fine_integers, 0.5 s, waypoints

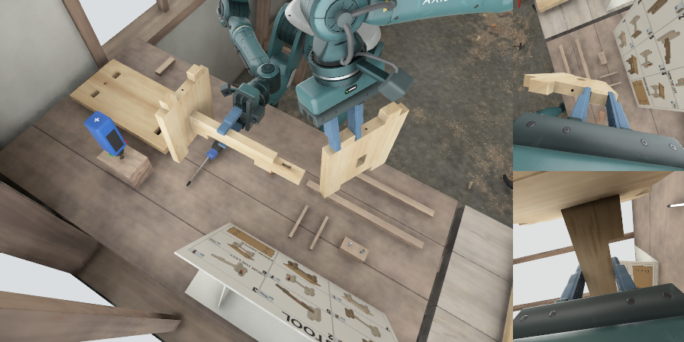R 527 -35 171, 100 0 0, 0 0 -100, 44. L 520 201 354, 1 40 -92, 85 -49 -20, 28. Base. Camera 835 196 750, -42 -19 -89, -51 86 6
52685,-3482,17150,-12150,12100,-12102,4379,52035,20122,35411,-24292,-13452,-2906,2786,0,0,0

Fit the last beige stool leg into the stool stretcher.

52618,-3502,17288,-12203,12017,-12191,3383,57024,19651,28515,-19923,-19978,-4217,1792,21,9,0
